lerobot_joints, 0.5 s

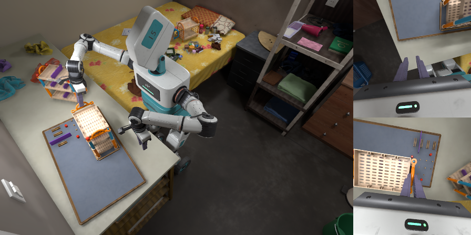R joints 122 51 -101 106 -78 93 62, 471 -249 281, 21 -3 -98, -15 -99 0, 9. L joints 137 49 -117 115 -60 88 49, 379 220 262, 0 0 -100, -15 -99 0, 27. Torso joints 349. Base. Camera 650 701 1218, -44 -41 -80, -70 71 3
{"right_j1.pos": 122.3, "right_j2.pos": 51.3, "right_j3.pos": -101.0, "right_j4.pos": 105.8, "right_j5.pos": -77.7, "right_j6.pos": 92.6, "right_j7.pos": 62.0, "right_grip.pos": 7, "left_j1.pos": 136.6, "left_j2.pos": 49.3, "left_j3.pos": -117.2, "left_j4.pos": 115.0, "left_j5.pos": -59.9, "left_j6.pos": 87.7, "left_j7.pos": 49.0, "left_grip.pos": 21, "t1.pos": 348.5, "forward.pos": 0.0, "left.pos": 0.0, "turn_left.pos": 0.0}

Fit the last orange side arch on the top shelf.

{"right_j1.pos": 121.2, "right_j2.pos": 51.8, "right_j3.pos": -101.5, "right_j4.pos": 106.9, "right_j5.pos": -78.8, "right_j6.pos": 91.4, "right_j7.pos": 62.6, "right_grip.pos": 0, "left_j1.pos": 136.6, "left_j2.pos": 49.3, "left_j3.pos": -117.2, "left_j4.pos": 115.0, "left_j5.pos": -59.9, "left_j6.pos": 87.7, "left_j7.pos": 49.0, "left_grip.pos": 21, "t1.pos": 348.5, "forward.pos": -0.1, "left.pos": 0.0, "turn_left.pos": 0.0}
